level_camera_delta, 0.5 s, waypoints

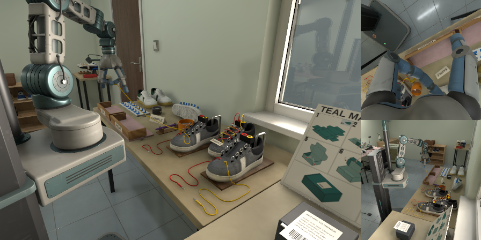R -327 208 1001, 3 100 0, 64 -2 77, 0, tips 0 -7 126, 98 0 156, 0 7 126, -98 0 156. Base. Camera 456, 0 35 94, 100 0 0

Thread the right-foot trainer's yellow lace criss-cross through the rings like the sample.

R430469526500497504500t500506495i500500500m500490490r501500500 B500500500
